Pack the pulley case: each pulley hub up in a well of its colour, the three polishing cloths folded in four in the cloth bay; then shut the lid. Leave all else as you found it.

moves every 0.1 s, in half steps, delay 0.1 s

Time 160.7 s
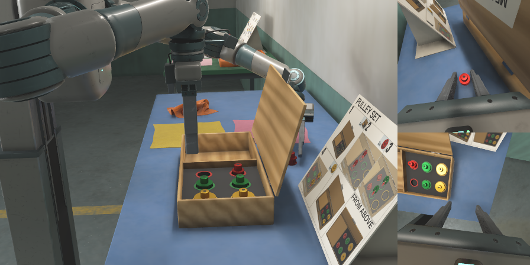C519 R495580465500600500503500400075e440522401 L568634575485571431402500520041e511557666

L497498503500500500492
hold
L499498501500500500492
hold
L499498501500500500492
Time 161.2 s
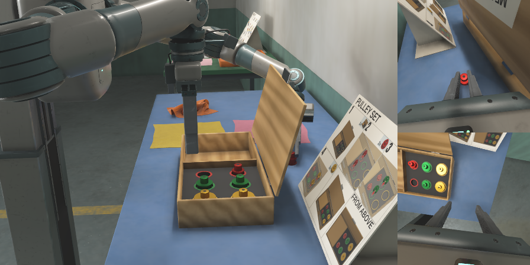C519 R495580465500600500503500400075e440522401 L568634575485571431402500520021e511557666

hold
L499498501499500499492
hold
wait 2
L500490508
L503482517
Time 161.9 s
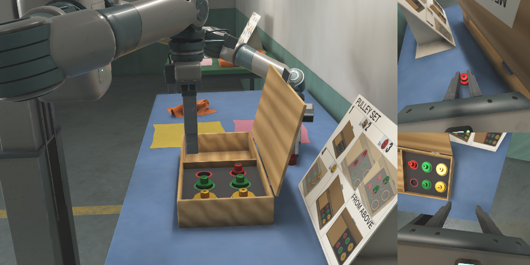C519 R495580465500600500503500400075e440522401 L568634575486571431402500520021e510557666

L505468530
L507458541
L509448556
L512444571
L512444590e491464541
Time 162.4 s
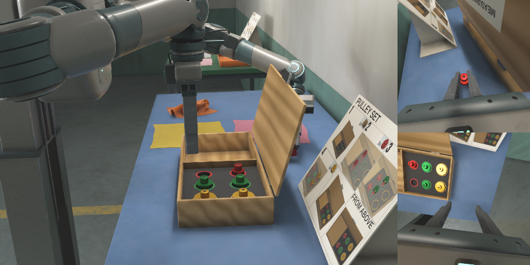C519 R495580465500600500503500400075e440522401 L569627582486571431402500520021e510554671

L512448610
L510452624
L507456630
L500460629e475476551
L487462619
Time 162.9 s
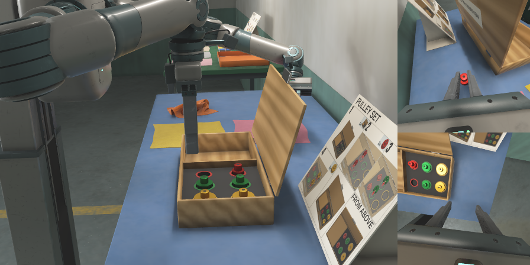C519 R495580465500600500503500400075e440521401 L572618604486571431402500520021e506548681

L464468602501496501500
L443470584501492501500
L417474564500488500500
L394476551500486500500e403476607
L379480538500484500500e394474606
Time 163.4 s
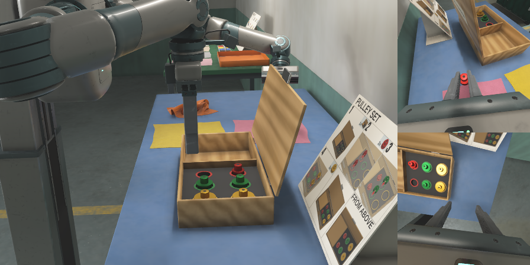C519 R495580466500600500503500400075e440522401 L563612622489571431401500516021e495543697

L370480530499484501500e385472600
L369482520499484501500e389474587
L373484510499484501500
L383484488499484501500
L395486464499486501500
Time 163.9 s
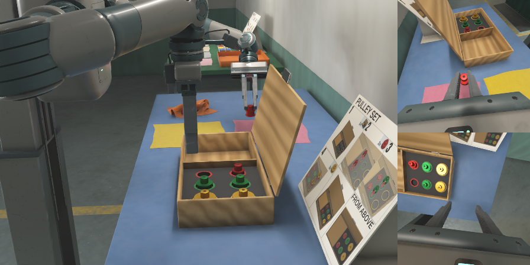C519 R495580466500600500503500400075e440521401 L539609627497572430400500504021e473538716

L407486434499488501500
L420488410499490501500e493492504
L430488392499492499500e520488491
L434490382499492499500
L437490376499492499500
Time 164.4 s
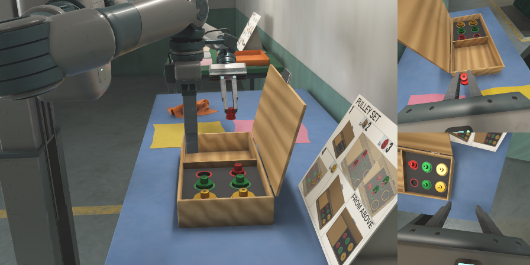C519 R495580466500600500503500400075e440521401 L522607612503571430400500496021e466536721

L438490375499492501500
L444490372499492501500
L449492372499492501500
L455496369497492500500
L459498367497492500500
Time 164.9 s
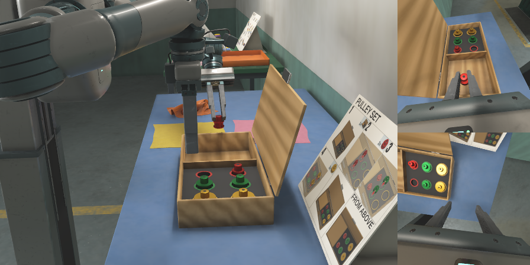C519 R495580466500600500503500400075e440522401 L512606587507572431400500490021e478536713

L463500366497492500500
L466498366499490499500
L468500365499490499500
L468500365499490499500
L468500367499492499500e571574362
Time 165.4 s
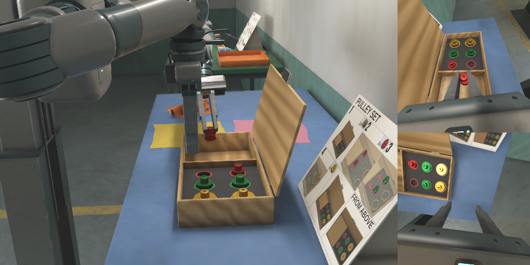C519 R495580465500600500503500400075e440522401 L505607561510572431401500485021e496549694

L469504374497492500500e559566365
L475518400e537562388
L481534428e516558418
L488546461500498500500
L493550485500498500500
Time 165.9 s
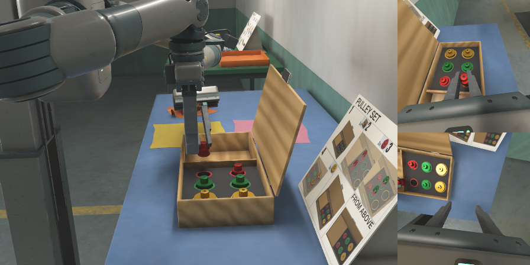C519 R495580465500600500503500400075e440521401 L500611540513571431402500481021e506563671

L496544496
L497534500
L499522501
hold
hold
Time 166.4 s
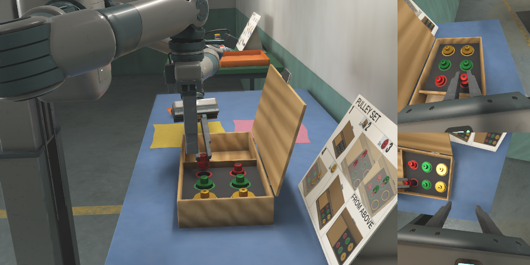C519 R495580465500600500503500400075e440521401 L500618538513571431402500481021e504569668

hold
L497498503
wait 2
L499500501
L499502501
L499506501
L497508500
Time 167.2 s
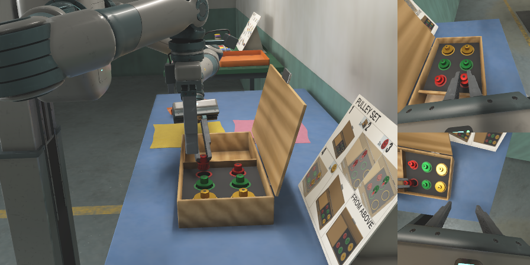C519 R495580465500600500503500400075e440521401 L500619538513571431402500481021e504570668

L497510500
L497512500
L499512501
L499514501
L499514501
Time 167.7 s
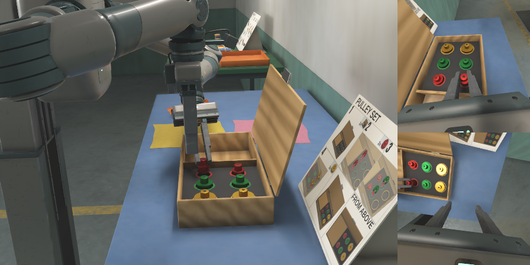C519 R495580465500600500503500400075e440521401 L500621538513571431402500481021e503572668

L499514501
L499514501
L499514501
L499514501
L497514503
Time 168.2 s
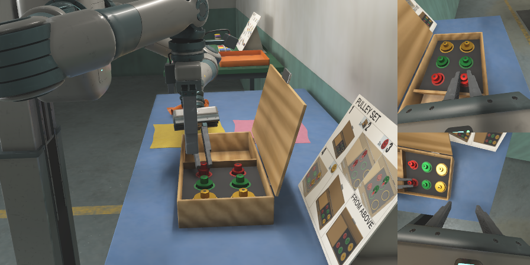C519 R495580465500600500503500400075e440521401 L500625538513571431402500481021e502574668

L497514503
L499512501
L499510501
L499498501
hold
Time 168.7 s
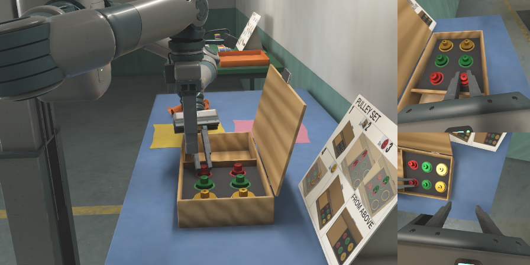C519 R495580466500600500503500400075e440521401 L500626538513571431402500481021e501575669

hold
hold
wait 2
L499498501500500500518
hold
hold
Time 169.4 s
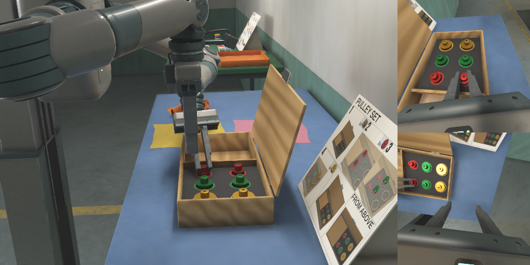C519 R495580465500600500503500400075e440521401 L500626538513571431402500481023e501575668

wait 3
L496490507
L496478513
L496462521
L497450528499500499503
L499440538
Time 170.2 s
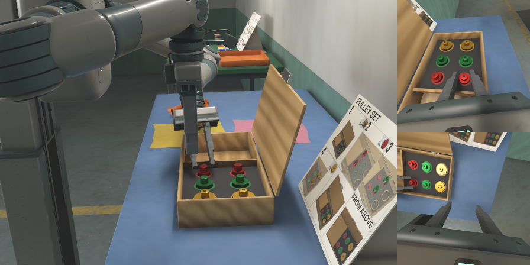C519 R495580465500600500503500400075e440521401 L500624539513571431402500481039e502573670

L500436545501496501500
L506440557506486506500
L511450566511474511500
L516462575516466515500
L518470579517462517500e502458527
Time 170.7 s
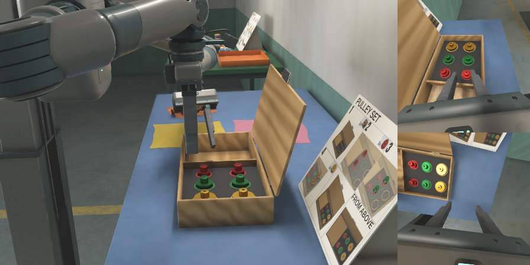C519 R495580465500600500503500400075e440521401 L501613548516573433403498475042e502565677

L519476580519460518500e503456525
L519478580519460518500e503456523
L519478580519460518500e502458521
L518478582517460517500e499458521
L516478580517460517500
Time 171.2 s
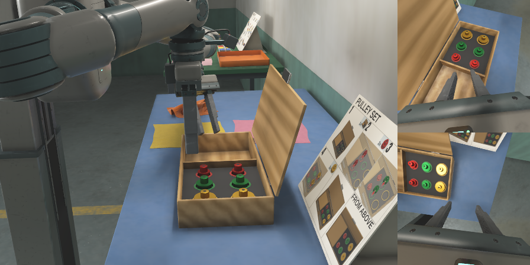C519 R495580465500600500503500400075e440521401 L505608563522582448414491450042e502557682

L516478580519460518500
L516478580519460518500
L516476580519460518500
L515476582519458518500
L515476582519458518500
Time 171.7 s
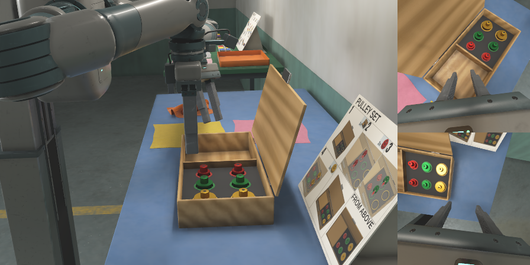C519 R495580465500600500503500400075e440521401 L508604579524591465432489427042e502549687

L515476582519460518500
L515476582519460518500
L514476580519460518500
L512476579519460518500
L511478572517464517500e493458518
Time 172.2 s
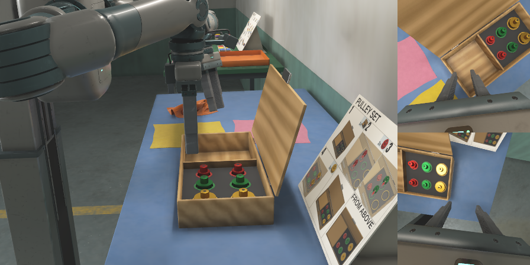C519 R495580465500600500503500400075e440521401 L512599595519596482456492410042e500541691

L509480565514468514500e492468514
L508484555513474510500e493474513
L505486544511478508500
L503490534509484506500
L502492524506488506500
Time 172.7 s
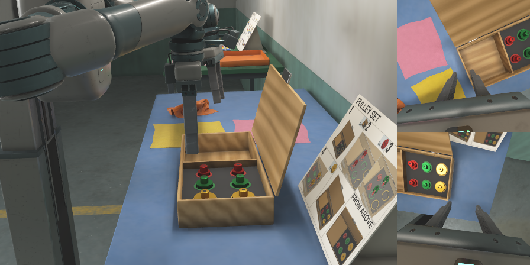C519 R495580465500600500503500400075e440521401 L514596607513599495477498403042e499535694

hold
hold
L499498504
hold
hold
